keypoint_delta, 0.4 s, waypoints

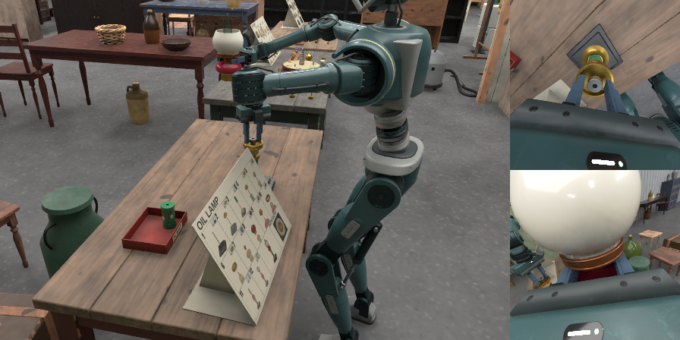R -107 405 1674, -68 1 -73, -73 -1 68, 53. L 1 591 1325, -1 100 0, 89 1 45, 36. Base. Camera 805, 1 48 88, 100 -1 0

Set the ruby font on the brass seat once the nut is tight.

R501498500496500502502500496 L501499500458500530542501470 B500500500
